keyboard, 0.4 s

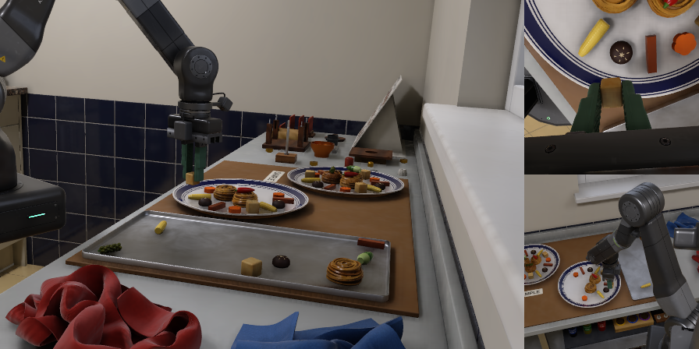R -129 274 1160, 0 100 -1, 82 -1 -58, 21. Base. Camera 356, 1 22 97, 100 -6 0

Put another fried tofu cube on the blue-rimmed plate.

> d11 f19 w75 q18 x1
